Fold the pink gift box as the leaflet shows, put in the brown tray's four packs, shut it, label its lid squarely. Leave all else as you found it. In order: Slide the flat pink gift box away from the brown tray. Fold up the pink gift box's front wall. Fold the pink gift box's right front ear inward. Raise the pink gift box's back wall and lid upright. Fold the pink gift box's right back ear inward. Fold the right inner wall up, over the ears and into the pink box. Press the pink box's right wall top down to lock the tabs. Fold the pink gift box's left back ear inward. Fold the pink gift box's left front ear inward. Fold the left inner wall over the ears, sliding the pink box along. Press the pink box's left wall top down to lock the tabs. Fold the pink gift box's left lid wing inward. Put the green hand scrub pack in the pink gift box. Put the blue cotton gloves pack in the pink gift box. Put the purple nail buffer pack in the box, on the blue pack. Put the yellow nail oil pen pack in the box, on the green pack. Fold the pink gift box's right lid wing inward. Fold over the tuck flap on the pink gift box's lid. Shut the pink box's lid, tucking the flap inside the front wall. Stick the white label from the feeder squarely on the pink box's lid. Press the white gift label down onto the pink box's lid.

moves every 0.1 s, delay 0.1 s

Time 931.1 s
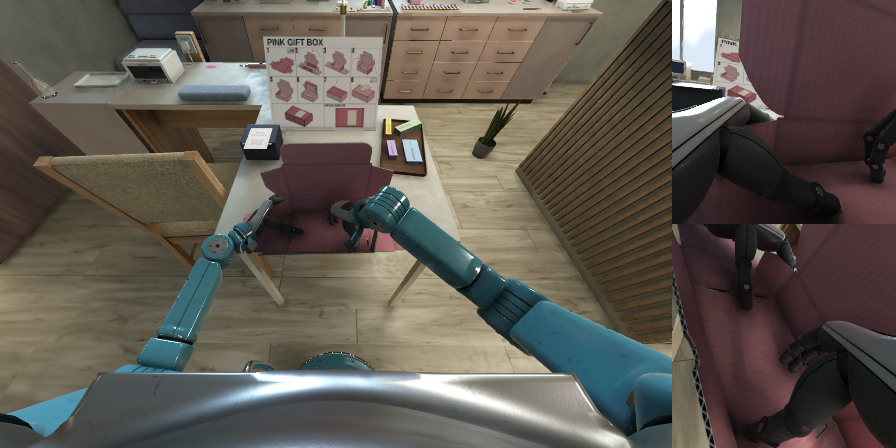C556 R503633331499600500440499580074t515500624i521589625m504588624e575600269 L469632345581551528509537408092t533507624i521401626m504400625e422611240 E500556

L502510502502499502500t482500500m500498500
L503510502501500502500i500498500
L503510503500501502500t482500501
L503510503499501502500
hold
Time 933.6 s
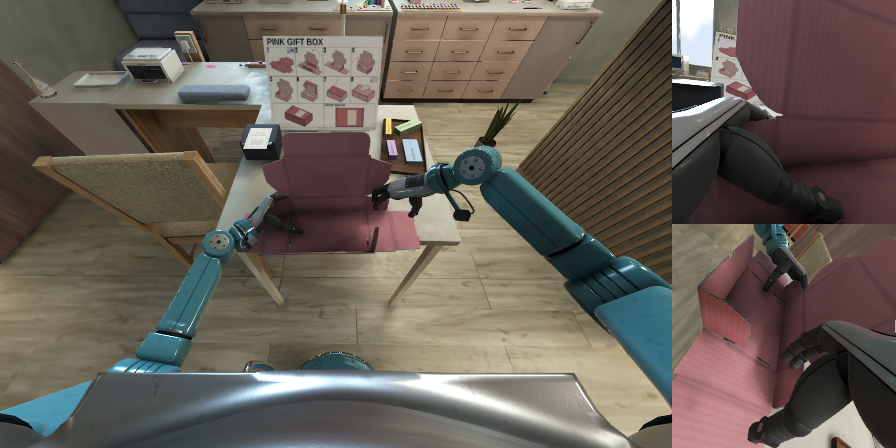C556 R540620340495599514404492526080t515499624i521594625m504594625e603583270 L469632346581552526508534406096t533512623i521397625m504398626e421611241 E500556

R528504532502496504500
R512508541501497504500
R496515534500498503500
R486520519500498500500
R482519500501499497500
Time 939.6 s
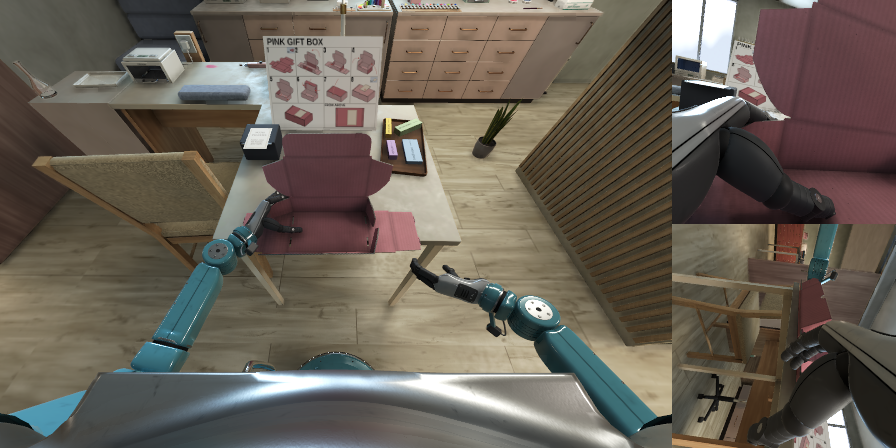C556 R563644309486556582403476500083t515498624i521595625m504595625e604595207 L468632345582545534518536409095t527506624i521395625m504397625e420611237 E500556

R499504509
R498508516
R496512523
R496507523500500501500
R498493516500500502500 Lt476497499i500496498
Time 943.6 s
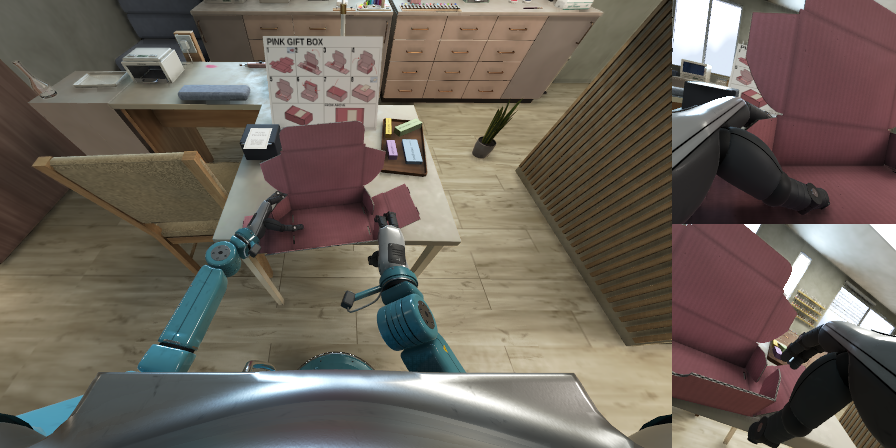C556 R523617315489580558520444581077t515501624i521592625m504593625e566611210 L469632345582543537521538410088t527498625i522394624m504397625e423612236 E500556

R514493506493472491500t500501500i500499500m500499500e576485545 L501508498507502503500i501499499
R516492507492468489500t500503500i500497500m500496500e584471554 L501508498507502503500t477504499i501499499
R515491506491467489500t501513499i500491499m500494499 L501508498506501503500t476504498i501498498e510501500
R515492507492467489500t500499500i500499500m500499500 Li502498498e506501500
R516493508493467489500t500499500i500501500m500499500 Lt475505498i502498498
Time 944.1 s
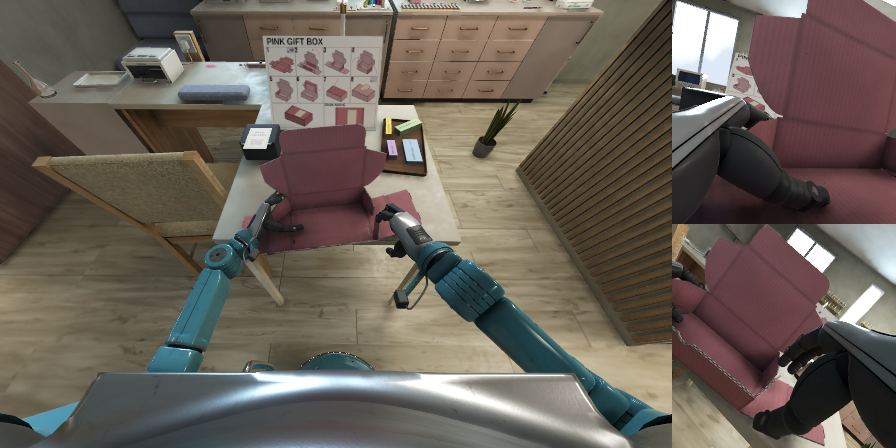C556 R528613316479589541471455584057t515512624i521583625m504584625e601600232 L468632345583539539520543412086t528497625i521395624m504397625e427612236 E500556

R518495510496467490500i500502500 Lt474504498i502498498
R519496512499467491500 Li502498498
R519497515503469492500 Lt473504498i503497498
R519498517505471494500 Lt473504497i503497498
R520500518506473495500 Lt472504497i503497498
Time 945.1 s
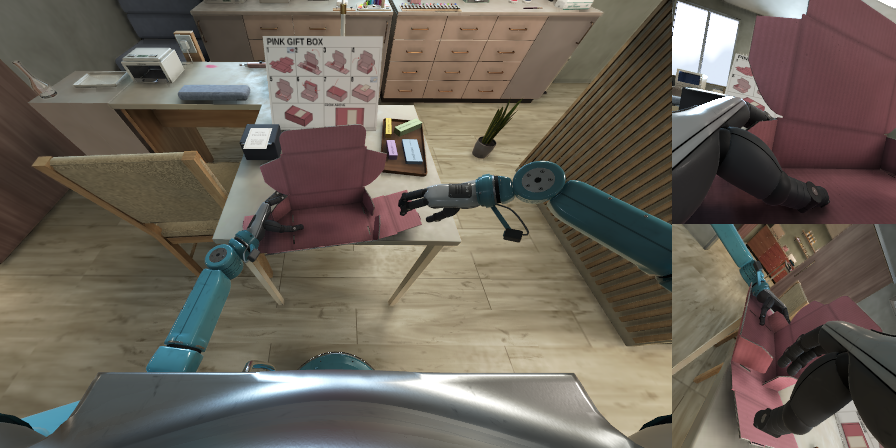C556 R550612330472593523406469511057t515511624i521583625m504583625e621568258 L469632345584539539521543412087t527497625i521394624m504397625e426612236 E500556

R538513524498490509500 Lt469503496i503498498
R532520521498493508500 Lt468503496i503498498
R521527517498495506500 Li503498498
R506532511 Lt468502496i503498498
R495531506 Lt467502496i503498498
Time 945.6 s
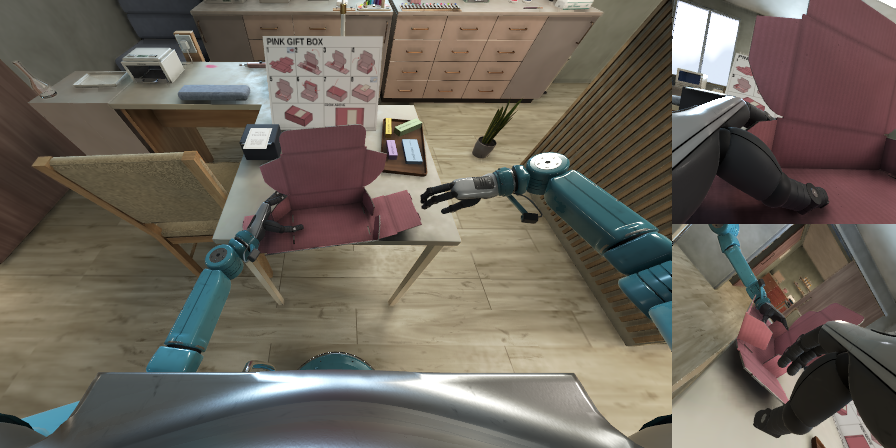C556 R565619340454588515411455495057t515511624i521583625m504583625e611575269 L469632345584539539521543412087t526497625i521394624m504397625e426612236 E500556

R490522502 Li503498498
R491512501 Lt467502496i503498498
R494505501 Lt466502496i503498498
R498502501 L501509500504500505500t466502495i503498498
Li503498498
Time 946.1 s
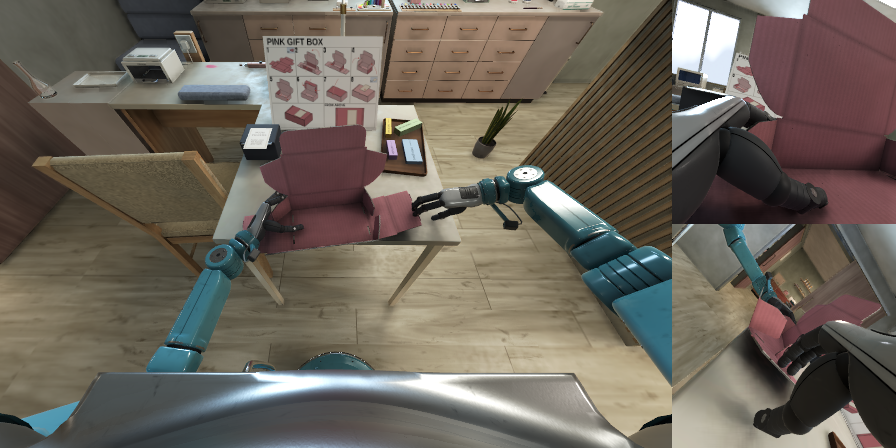C556 R562628342454588515411455495057t515511624i521583625m504583625e605578272 L469631345584538539521543412087t525497625i521394624m504397625e426612236 E500556

Li503498498
L500510500i503498498
R500500501499500503500t500494500i500506500m500506500 Lt468502495i503498498
R498498501498499507500t500488500i500512500m500511500 Lt468503495i503498498
R496495500497498513500t500488500i500512500m500511500 Li503498498
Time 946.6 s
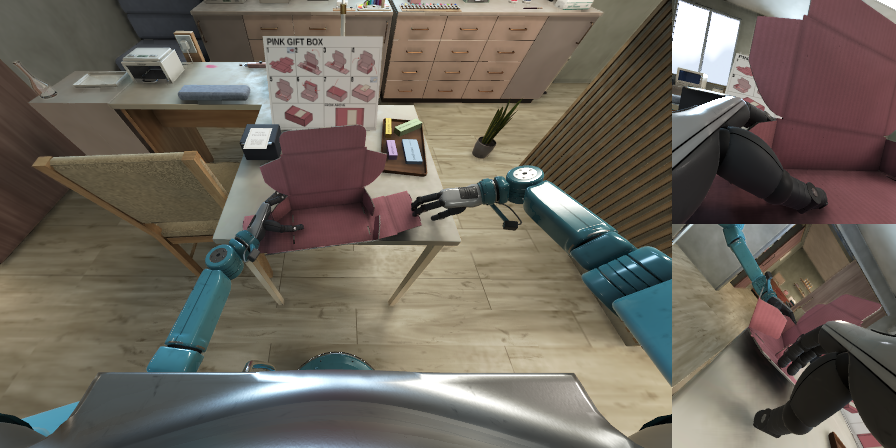C556 R562628342453587515412454495060t515510624i521584625m504584625e605579272 L469631345584538539521543412087t525497625i521393624m504397625e427612236 E500556

R494493500496498517500m500507500 Li503498498
R492493500496498518500 Li503498498
R489495499496498515500 Lt469503495i503499498
R486497498497498511500
R483498498498498507500 Lt470503496i502500499
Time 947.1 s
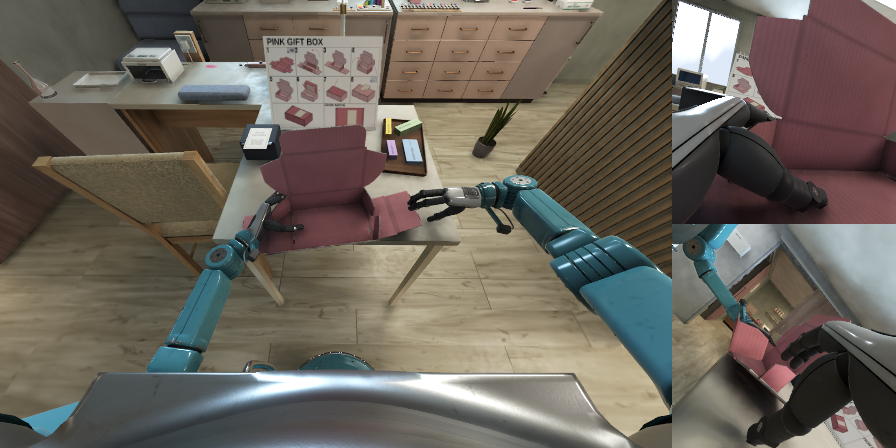C556 R558624341431572508427431496083t515498624i521596625m504596625e596581279 L469631345584538539521543412088t525497625i522392624m504397625e427612236 E500556

R481498499498499504500 Lt472504496i501500500
R480497499 Lt473504496i500504502
R482491499 Lt474505496
R485482499500500498500e516499488 Li499505503
R485477499500500495500e520494489 Lt475504497
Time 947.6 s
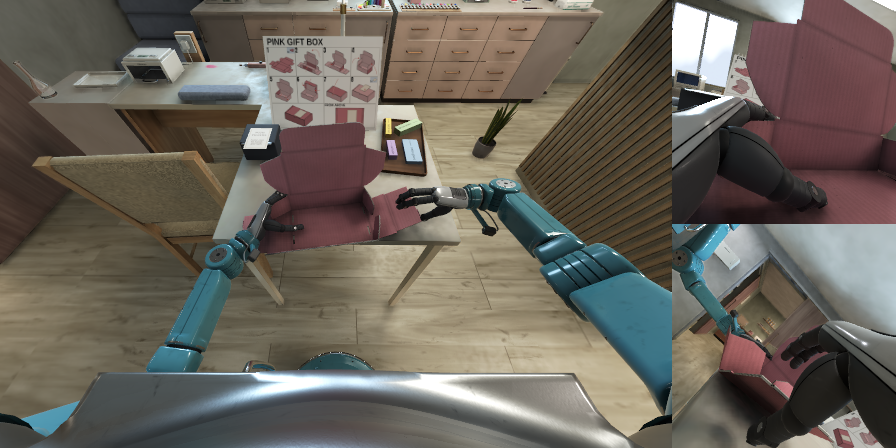C556 R548621339426568505432427497083t515497624i521596625m504596625e595584276 L469631345584538539520544412087t525497625i523393623m504397625e427612236 E500556

R483476499500500493500 Lt476504497i498507503
R480477498500501492500 Li498510503
R477479498500502491500 Lt477503498i498512504
R475482498501502490500 Lt478504498i499509503
R473484498501503489500 Li500507502
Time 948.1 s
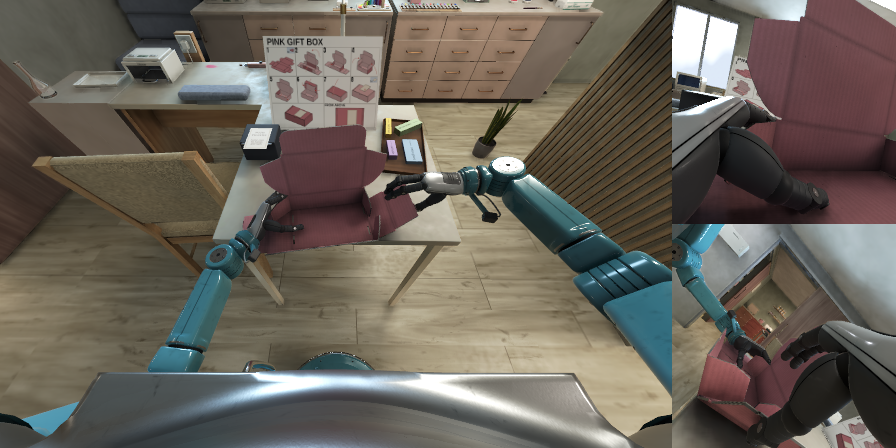C556 R539610338436577506423436497084t515497624i521596625m504596625e604580272 L469631345583538539521545413086t526498625i521396625m504397625e427612236 E500556

R471486498500504488500
R470489498499506488500t500501500
R470491500497510489500e503485510 Lt475504498i500502501
R469493501495514490500
R473495502494516492500 Lt474504498i500502501
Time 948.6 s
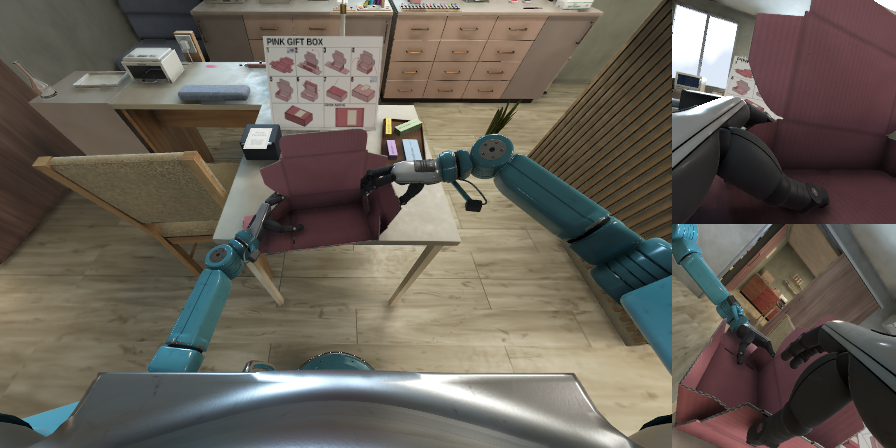C556 R525603337455589510411454506084t515497624i521596625m504596625e607574274 L469631345583539539520545413084t527497625i521400626m504397625e427612236 E500556

R479497502494515496500 Lt474503498
R487498502496511498500 Lt473503497i501501500
Rt501502500 Lt472504497
R499501501499502500500 Lt472504497i501500500
R500501501 Lt471504497
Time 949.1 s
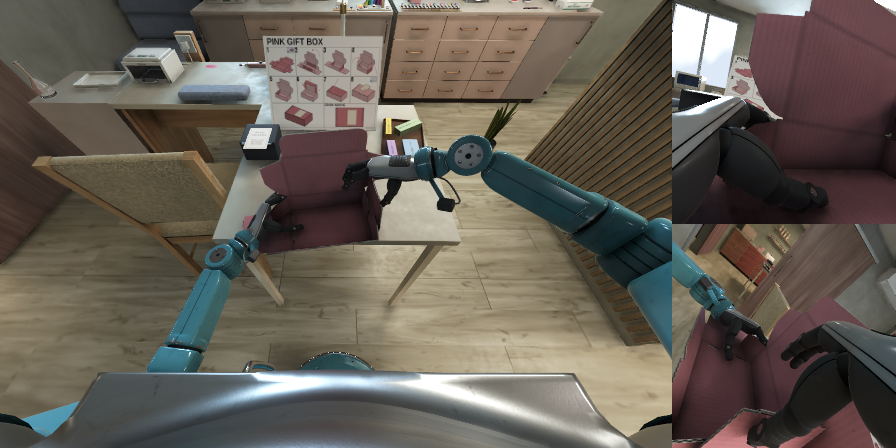C556 R516601337465593512411463528084t514497624i521596625m504596625e606570278 L469631345584539539520544413083t526497625i521400626m504397625e427612236 E500556

R500501501t502502501 Li501499500
Lt470503497
Lt470503496
hold
Lt469503496
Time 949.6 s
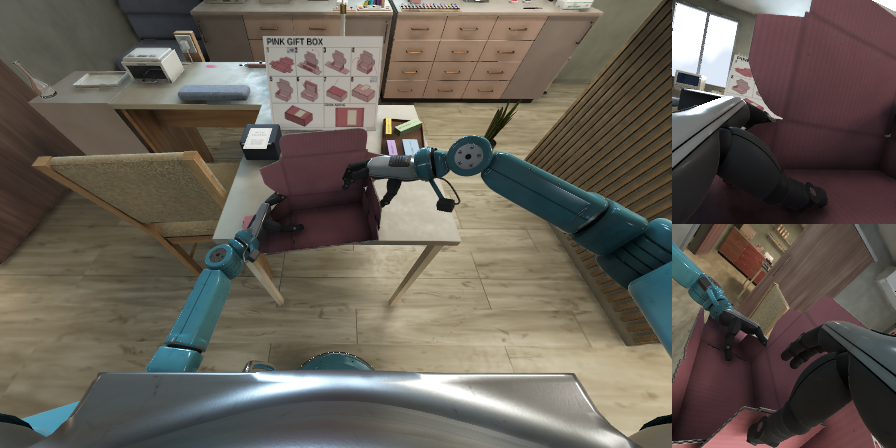C556 R516601337465593512412463529083t515498625i521596625m504596625e606570278 L469631345584538539520544412085t525497625i521397625m504397625e427612236 E500556

hold
Lt468502496
Li502502501
Rt501500500 Lt467502496
Lt467502495
Lt466502495i501503501
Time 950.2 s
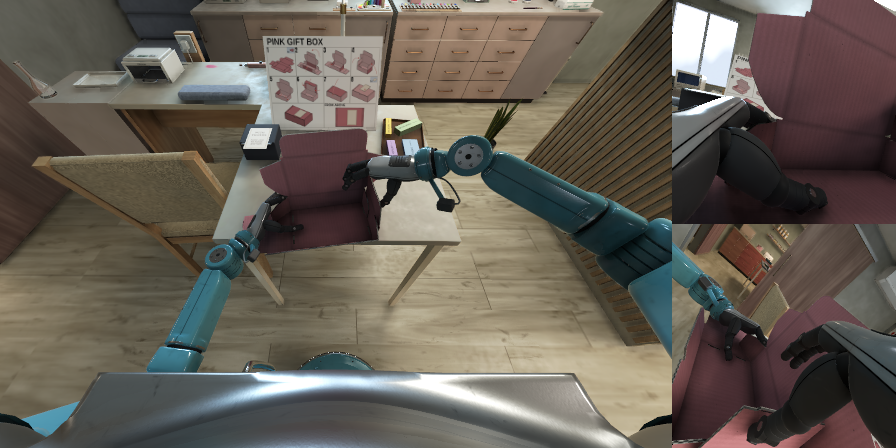C556 R516602337465593512412463529083t515498625i521596625m504596625e606570278 L469631345584538539521544412085t525497625i521397625m504397625e427612236 E500556

hold
Rt501500500 Lt466501495
Lt465501495
hold
hold
Lt466501495
hold
hold
hold
Rt501500499 Li501503501
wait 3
Rt500500501
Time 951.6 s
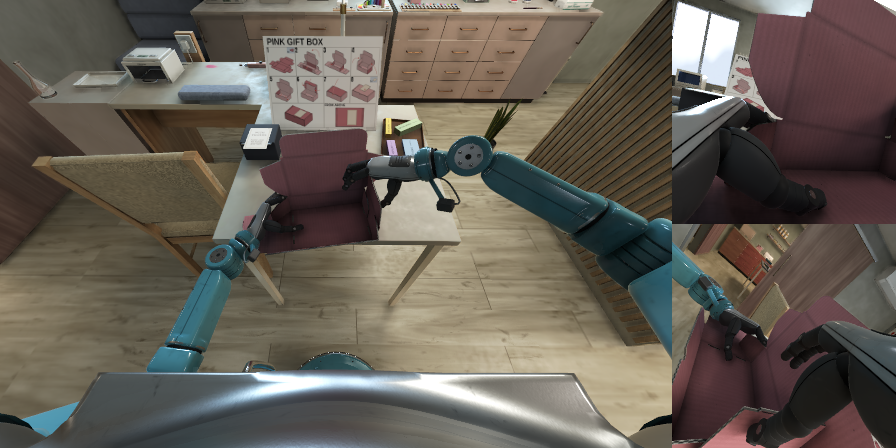C556 R516602337465593512412463529084t516497624i521596625m504596625e606570278 L469631345584538539521543412085t524497625i521397625m504397625e427612236 E500556

Li501503500
Rt500501501
Li502503500
Li502503500
Li502502500
Li502501499
Rt500502500 Li502500499
Li502499499
Li502498498
Li502497498
Li502497498
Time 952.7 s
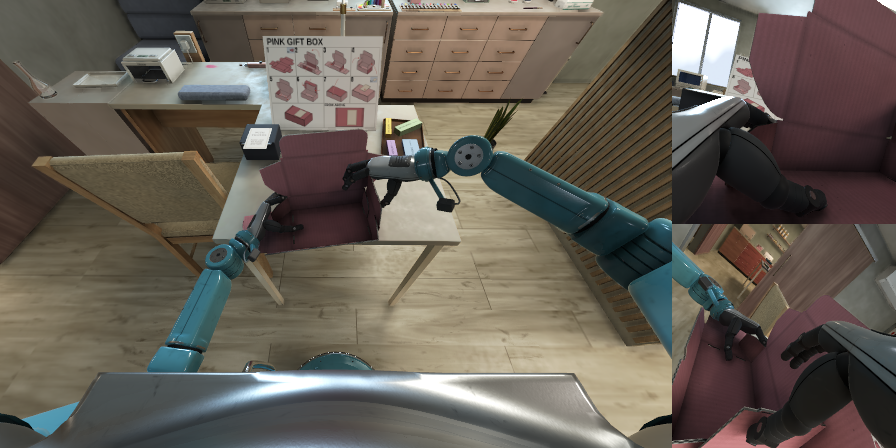C556 R516602337465593512412463529083t515498624i521596625m504596625e606570278 L469631345584538539521543412086t524498625i521397625m504397625e427612236 E500556

Li502496498
Li502496498
Li502496498
R500501503499503501500 Li502496497
R501501505497508502500
R503501507494515503500 Li501498498
R505502509492522503500t499501500
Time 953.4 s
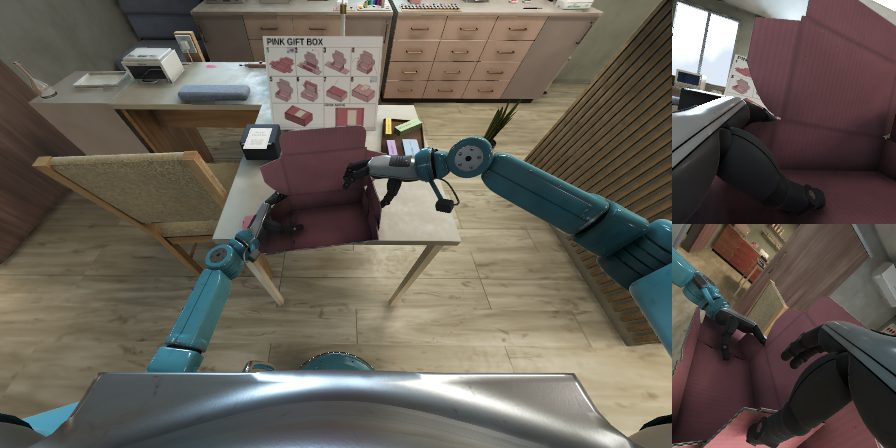C556 R516601338464593512414462534083t515498624i521596625m504596625e607570278 L469631345584538539521544412087t523496625i523393623m504397625e427612236 E500556

R507502509492526505500 Lt466502495i500501501
R509501508493528507500 Li500503502
R509501507495529509500 Li499505503
R509501506497529509500 Li499506503
R510500504499529509500t501501500 Lt467502494i499508503
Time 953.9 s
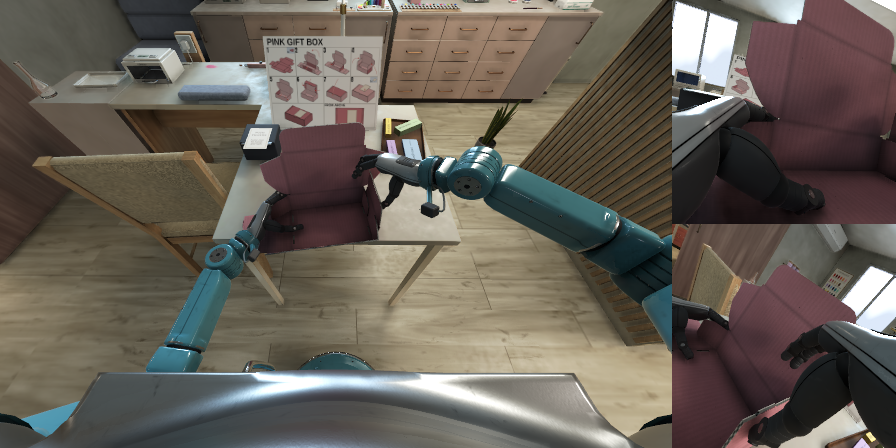C556 R520602341461590517442461571083t514498624i521596625m504596625e610573272 L469631345584538539520544412088t522497625i522391623m504397625e426612236 E500556

R511500503500529508500 Li500509503
R511501502501528506500t502501500 Li500509503
R510504501502526504500t502500501 Lt470502495
R508508500503522503500 Lt471503495i500507502
R506513499503517501500 Lt472503495
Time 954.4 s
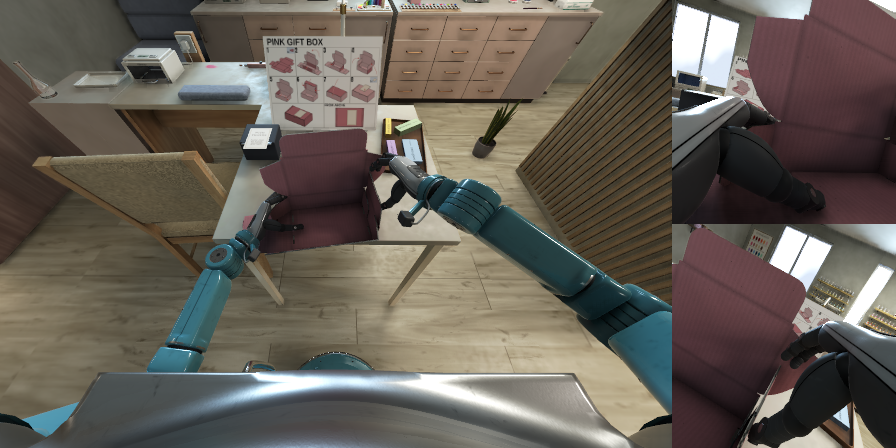C556 R525601342463585537487456589082t515498624i521596625m504596625e604589261 L469630345584538539521544413086t522497626i521396625m504397625e427612236 E500556

R505518498502511499500t502500500 Lt472503495
R504521496502506498500
R503520492501500498500 Lt472503496
R502515485500495497500t501499499 Lt473503497
R502510479500492496500t501498499e520490488 Li499503501
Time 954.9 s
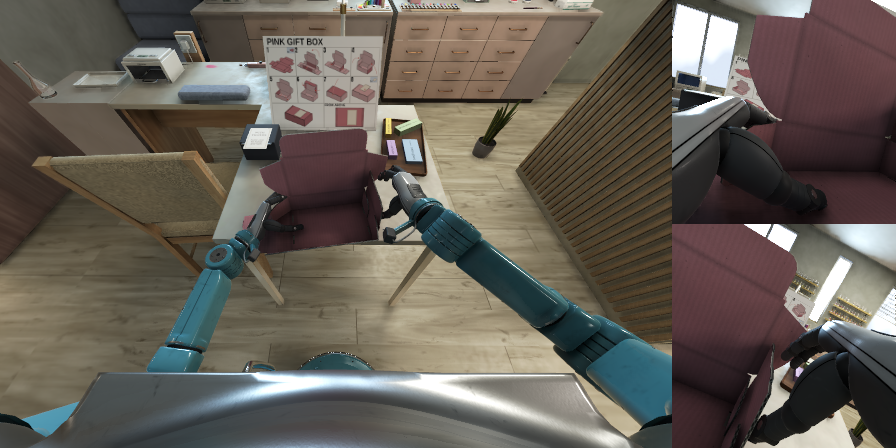C556 R529609340470583547502452588082t516499625i521596625m504596625e599597252 L469631345584538539521544413085t524498625i521399626m504397625e427612236 E500556

R502508476500490496500e523486488 Lt471502497
R503508475499489496500t500499500 Lt469502496
R502507475499489496500t499500500
R500507479 Lt469502495
R496507485502502499500i500499500 Lt469502495
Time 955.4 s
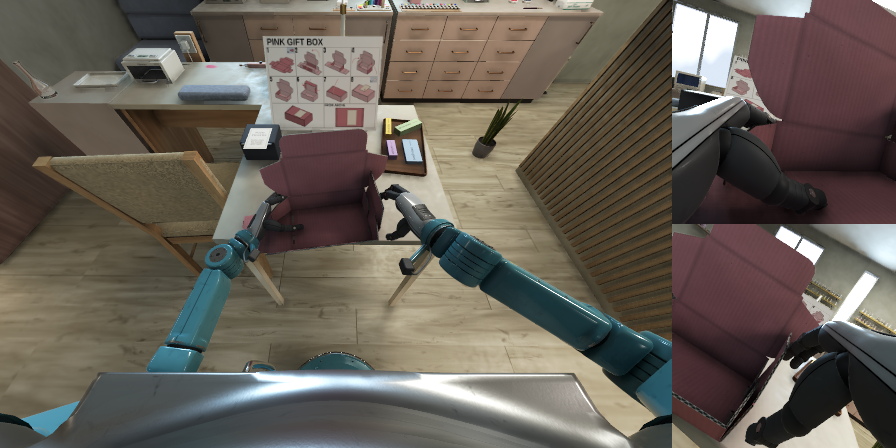C556 R530613327469585542484452586084t516497624i521597625m504596625e610591246 L469631345584538539520544413085t524497625i520398625m504397625e427612236 E500556

R492507493504511501500 Lt468502495i501504501
R489507498505519502500i501498501
R489507501505521502500 Lt467501495
R491505502504518502500 Li501503501
R494504502503511501500i501498500 Lt466500495
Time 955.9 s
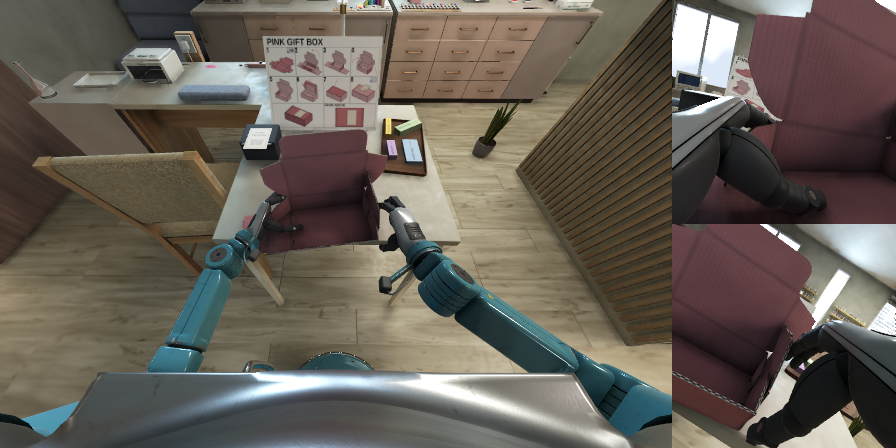C556 R527616323477582553502446584084t515498624i521597625m504596625e597603236 L469631345584538539521544413086t524498625i520399626m504397625e427612236 E500556

Ri501498500
R499502503500501500500 Li501502500
hold
R499501502
Li502502500
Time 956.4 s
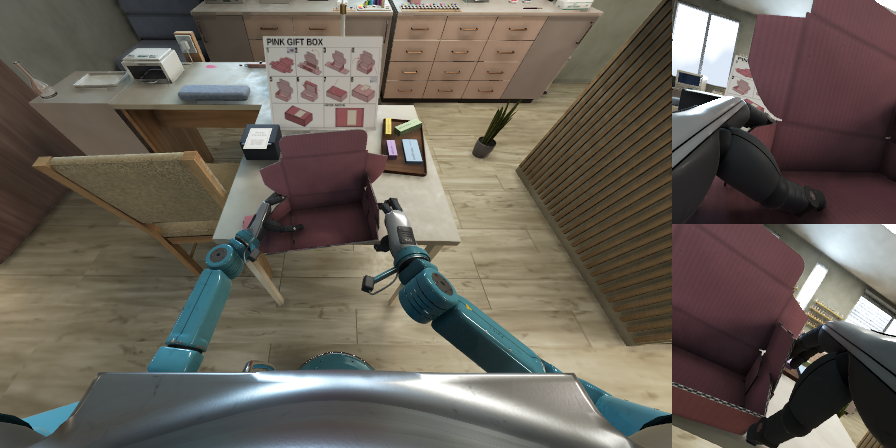C556 R526617324482580557511444582083t516498624i521595625m504596625e590607233 L469631345584538539521544413086t523498625i521398625m504397625e427612236 E500556

Li502502500
Li502502500
R500501501500500500500i501499500 Li501502500
Li501502500
Li501501499
R499501502i501500500 Li501500499
Li502499499
Li502498498
Li502497498
Li501497498
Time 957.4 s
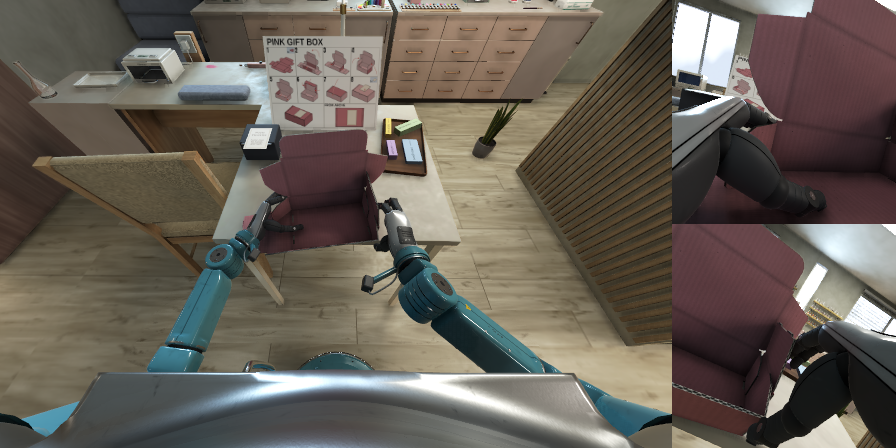C556 R526617324482580557511444582083t516498624i521595625m504596625e589607233 L469631345584538539521544413086t523498625i521398625m504397625e427612236 E500556

Li501497498
Li501497498
Ri500500501 Li501497498
Li501497498
Li501496498
Li501496498
Li501497498
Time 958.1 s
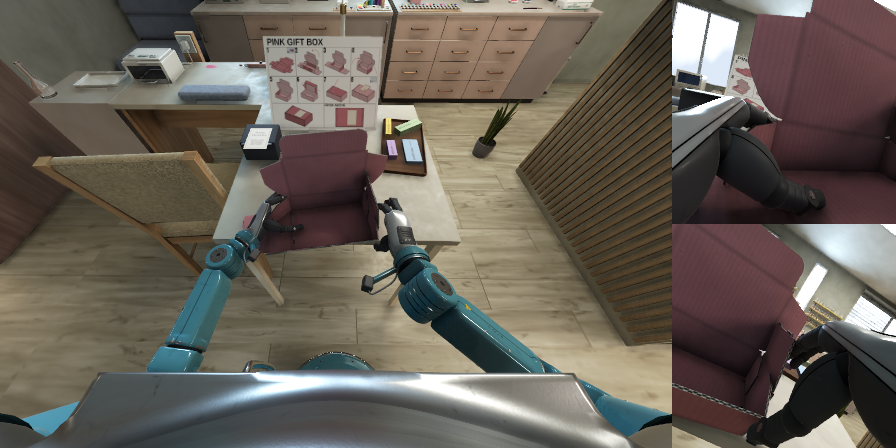C556 R525617324482580557511444582083t516498624i521596626m504596625e589607233 L469631345584538539521544412086t523497625i521395624m504397625e427612236 E500556

Ri501500499 Li502497498
Li502497498
Li502497498
Li501497498
Li501497498
Li501497498
Li501497498
Li501497498
Li501497498
Li501497498
Ri500500501 Li501497498
Li501497498
Li502497498
Li502497498
Ri500500499 Lt466502494i502497498
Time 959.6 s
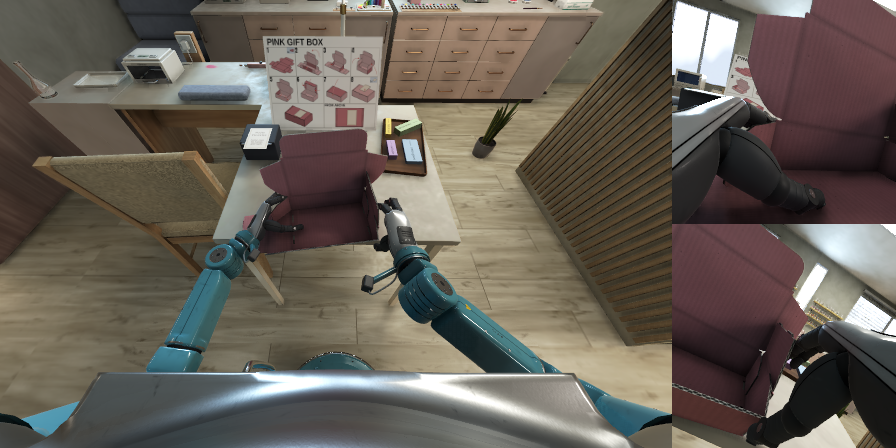C556 R525617324482580557511444582083t516498624i521596626m504596625e589607233 L469631345584538538521543412086t523496625i521393624m504397625e426612236 E500556

Lt467503494i501497498
R499501504 Lt468503494i501497498
R498501507499500499500 L499512501t469503495i501497498
R497500512498500499500 Lt470503495i502497498
R497500515498500499500e497500516 Li502498498
R497500516498500499500e496499517 Li502498498
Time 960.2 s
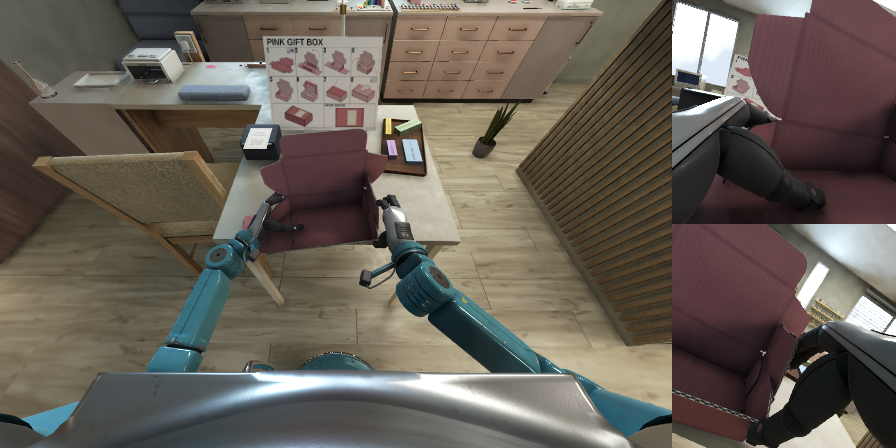C556 R525617327482581556511445583084t515497624i521596625m504596625e588607235 L469631345584538539521543412086t524496626i521393624m504397625e427612236 E500556

R496500515498500499500i501500500e495500516 Lt470504495i501498498
R496500513498500499500t500501501 Li501498498
R497501511 Lt471504496i501498498
R499501507t500502501 Li501498498
Rt500503501i501500501 Lt472504496i501497498
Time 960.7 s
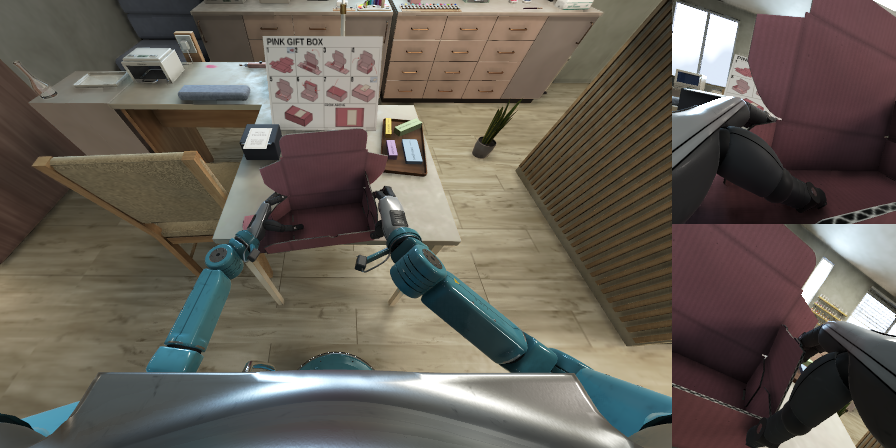C556 R523616332484583554510447584085t515496624i521596625m504596625e586607242 L469631345584538539521544412086t524497626i522394624m504397625e426612236 E500556

Lt473504496i501497498
Rt501504500 Lt474504496i500497498
Rt501503500i500498500m500499500 Li500498498
R498501502500499498500t500506501i500496500m500497500 Lt473504497i500498498
R496501503499497496500 Li500498498
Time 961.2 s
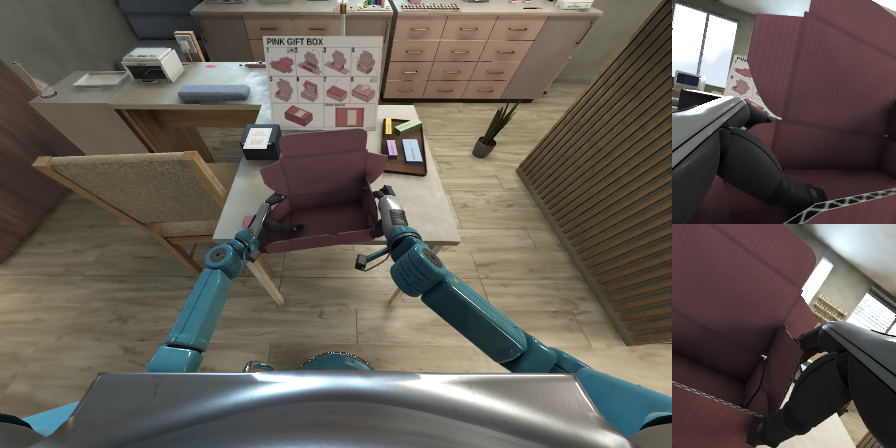C556 R524616332484583554510447584083t515497624i521595626m504595625e586607243 L469631345584539539520544413087t525497625i521393624m504397625e427612236 E500556

R493502503497495493500t500506501i500496500m500497500 Lt472503497i500498498
R490503504496493490500 Lt471503497i501498498
R489504504494491489500 Li501498498
R490506505491490491500t502503500 Li501498498
R492509506489491492500t502501500i501500500 Lt470504496i501498498
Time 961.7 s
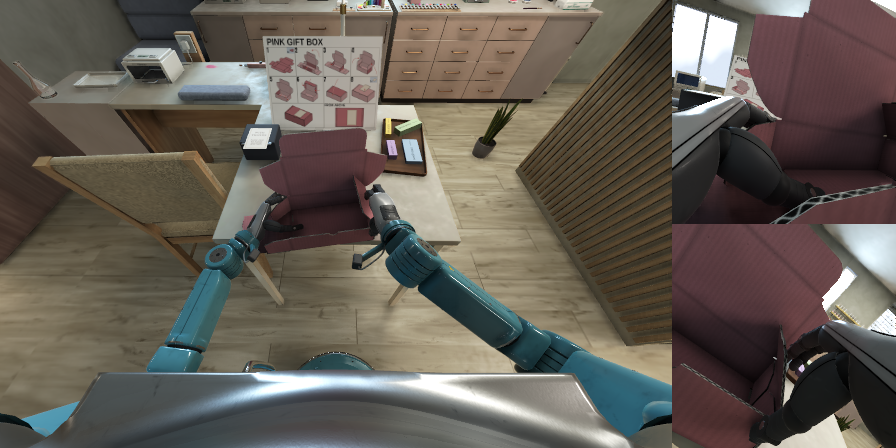C556 R520617333491588547493452588077t513500625i520592625m504592625e586606249 L469631345584538539520544413086t525496625i521393624m504397625e427612237 E500556

R494511506486492494500t502500500m500501500 Li501498499
R495511506486494496500
R497508506488496497500t501500500i501500500 Lt469504496
R498507504491498498500i501501500
Lt469503495i501499498
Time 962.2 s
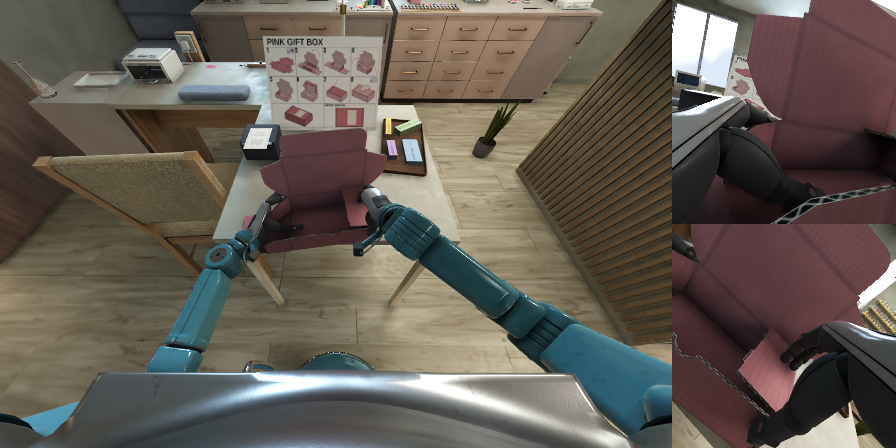C556 R518619335494596529480471594080t515498624i521592625m504592625e585602259 L469631345584538539520544413086t524496626i521393624m504397625e427612237 E500556

Rt500501500 Lt468503495
hold
Ri500499500 Li501500500
Lt468503495i501504502
Lt467503495i500505503
hold
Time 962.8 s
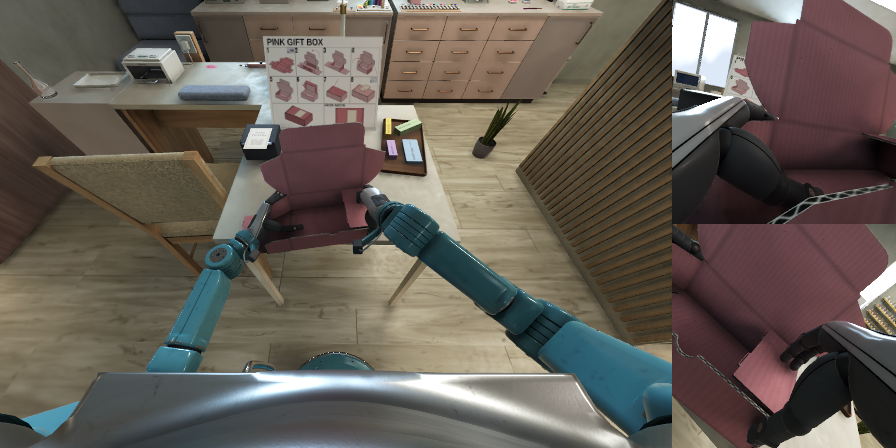C556 R518620335494596527480473594080t515498624i521593625m504592624e585602261 L469631345584538539520544412086t524496625i522392622m504397625e427612237 E500556

hold
Lt467502494i500507503
Li500508503
Lt466502494i500509503
hold
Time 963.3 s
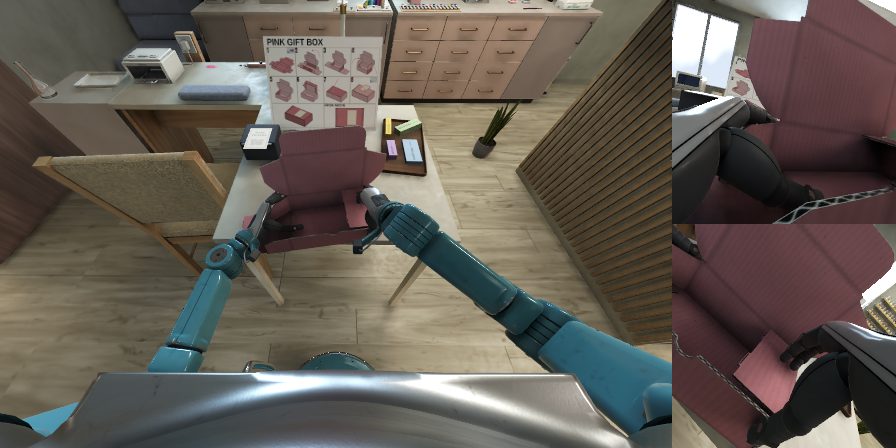C556 R518620335494596527480473594080t515498624i521592625m504592624e584602261 L469630345584538539521544413087t522497625i521394624m504397625e427613237 E500556

Lt468502495i500508503
Lt470502495
Lt471502495
Lt471502495i500507502
R502505500497496499500i500501500 Lt471502495
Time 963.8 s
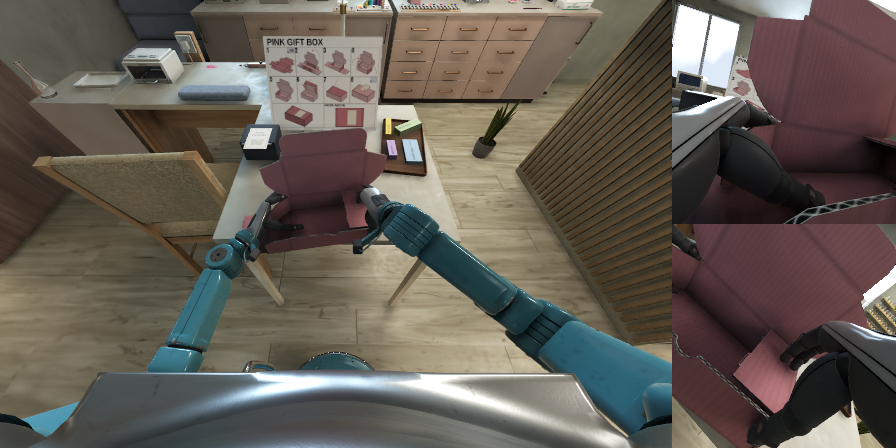C556 R518620335494596527480473594080t515498624i521592625m504592624e584602261 L469630345584538540521544413086t522498626i521397625m504397625e427613237 E500556

R506504498496490499500t501500500i500503500m500503501 Lt471502495i500507502
R510503495494482498500t500498500i500505500m501504501e531481505 Lt471502496
R514502493493473497500t500497500i500505500m501504501 Lt471502496
R515502495493466496500 Lt471501496
R514502500495464496500 Lt470501496
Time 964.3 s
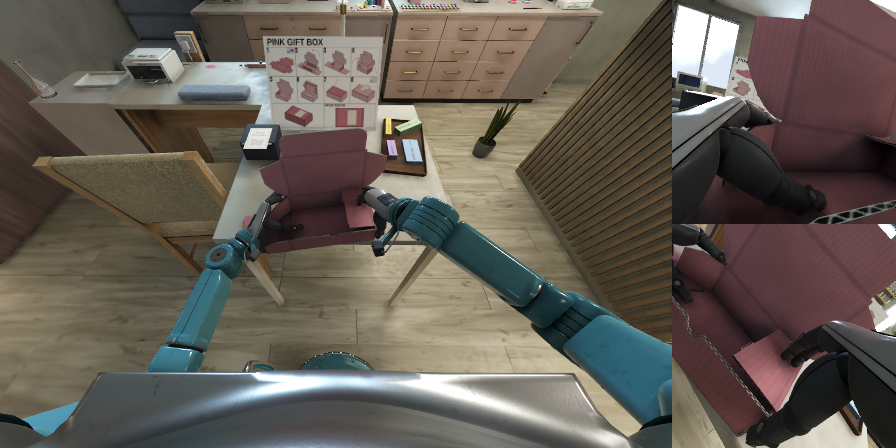C556 R521620332492598520457478588088t515496624i521598625m504600625e595595262 L469631345584538540521544413086t523498625i521398625m504397625e427612237 E500556

R511503505497464496500 Lt469501496
R508503510498464496500m501496500 Lt469501495
R506504513499465496500m501496500
R503504516501465497500m501496501 Lt469501495
R499505517502465498500 Lt468501495
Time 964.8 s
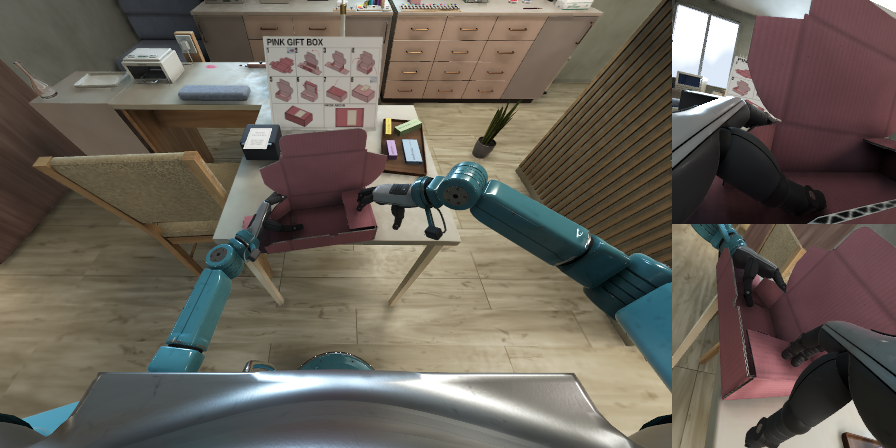C556 R526620335489599512412485545089t515495624i521599625m504599625e606579272 L469631345584538539521544413086t523498625i521398625m504397625e427612237 E500556

R497506518502465499500 Li500506501
R495508516502469498500 Lt467501495
R494511512503477496500
R494516507504486493500 Li500505501
R496520504505493491500m500501500
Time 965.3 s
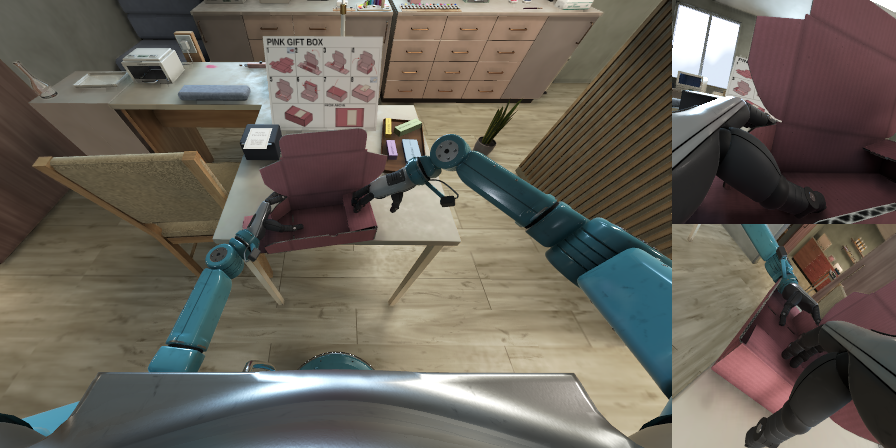C556 R525622342486599510401487492088t515495624i521599625m504597626e594576284 L469630346584538540521544413086t522499625i521399626m504397625e427612237 E500556

R498520502505497492500
R500517501504499493500 Lt467500494i500504500
R501512500i500498500 Li500503500
Li501502500
R500503501500500499500 Li501501500
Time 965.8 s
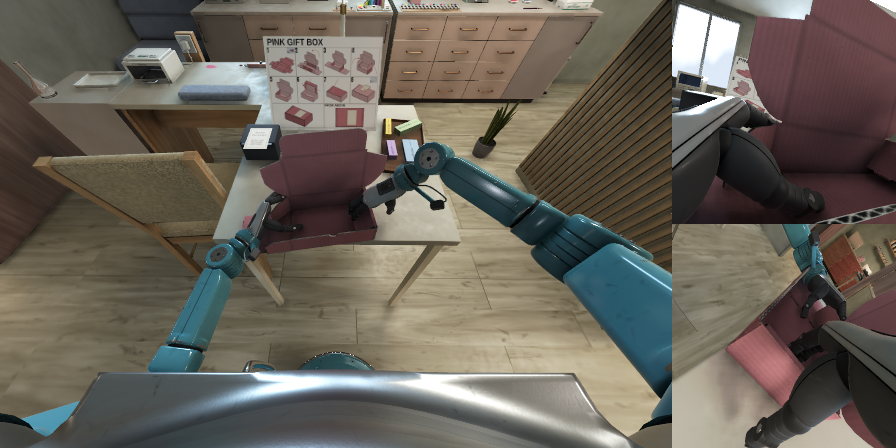C556 R524629343496598517401499485089t515495624i521600625m504598625e590577285 L469630346584538540521544413086t521498625i520399626m504397625e427612237 E500556

Ri500498501 Li501500499
Lt469501495i501500499
Lt470502495i501499499
Lt471502495i502499499
Lt472502496i502498499
Li502498499
Lt473503496i501498498
